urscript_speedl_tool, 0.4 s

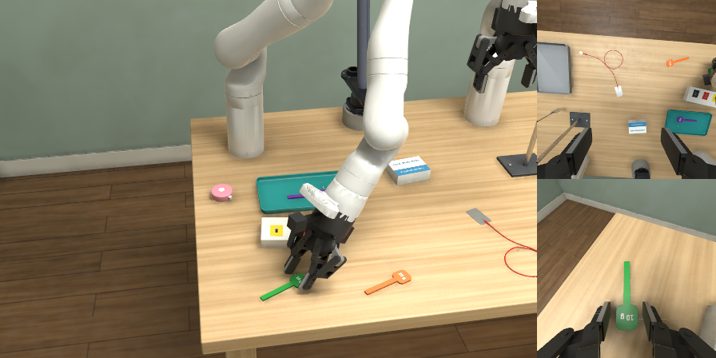R 50 773 735, -48 82 -31, -53 0 85, 43. L 414 464 896, 0 100 0, -98 0 -21, 85. Camera 799, -1 60 80, 100 1 0

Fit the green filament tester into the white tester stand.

speedl(in_tool([0.000, 0.000, 0.000, 0.01, 0.00, -0.01]), a=5) # right
rq_move(255) # right
speedl(in_tool([0.000, 0.000, 0.000, 0.00, 0.00, 0.00]), a=5) # left
rq_move(0) # left
